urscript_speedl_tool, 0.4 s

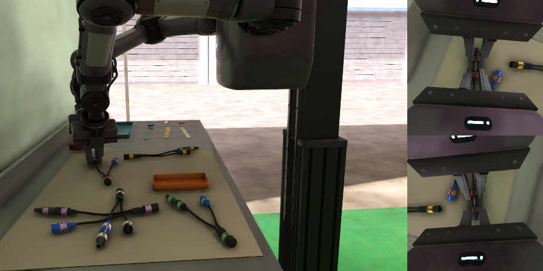R -316 294 1066, 16 92 -37, -92 0 -39, 15. L -302 295 1032, -18 89 42, 92 0 38, 16. Base. Camera 1136, 0 22 98, 100 0 0

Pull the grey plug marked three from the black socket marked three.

speedl(in_tool([-0.033, 0.000, -0.006, -0.01, 0.10, -0.01]), a=5) # right
rq_move(255) # right
speedl(in_tool([-0.003, -0.001, 0.002, 0.00, 0.00, 0.00]), a=5) # left
rq_move(254) # left
set_base([0.000, 0.000, 0.000])
